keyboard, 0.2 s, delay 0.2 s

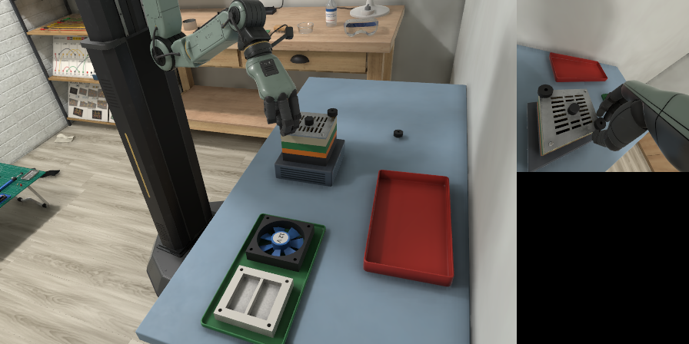R 6 471 817, 0 100 0, 34 0 -94, 29, tips 20 32 149, 31 80 149, 8 80 149, -13 48 79. Camera 623, -7 60 80, 99 12 0

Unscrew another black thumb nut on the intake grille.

> e14 x11 thumb 0 1 0 index 0 -3 0 middle 0 -4 0
